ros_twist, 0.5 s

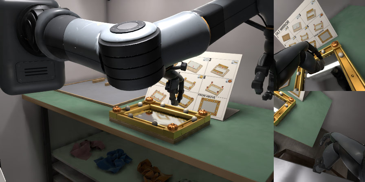R 455 -524 228, -43 -3 -90, 90 8 -43, 28, tips 17 16 108, 27 77 109, 6 44 74, -13 40 66. L 551 -116 107, 2 1 -100, -91 -42 -2, 5, tips 17 -31 123, 25 -61 124, 6 -45 64, -14 -43 56. Base. Camera -112 -860 393, 53 81 -25, 84 -55 1

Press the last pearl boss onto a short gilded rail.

right_twist: {linear: {x: 0.000, y: 0.000, z: 0.000}, angular: {x: 0.00, y: 0.00, z: 0.00}}
right_gripper: {position: 0.028}
right_thumb: {thumb_x: 0.000, thumb_y: 0.000, thumb_z: 0.000}
right_index: {index_x: 0.000, index_y: 0.000, index_z: 0.000}
right_middle: {middle_x: 0.000, middle_y: 0.000, middle_z: 0.000}
right_ring: {ring_x: 0.000, ring_y: 0.000, ring_z: 0.000}
left_twist: {linear: {x: -0.003, y: -0.010, z: 0.001}, angular: {x: -0.01, y: 0.01, z: -0.01}}
left_gripper: {position: 0.000}
left_thumb: {thumb_x: 0.000, thumb_y: 0.000, thumb_z: 0.000}
left_index: {index_x: 0.000, index_y: 0.000, index_z: 0.000}
left_middle: {middle_x: 0.000, middle_y: 0.000, middle_z: 0.000}
left_ring: {ring_x: 0.000, ring_y: 0.000, ring_z: 0.000}
cmd_vel: {linear: {x: 0.000, y: 0.000}, angular: {z: 0.000}}
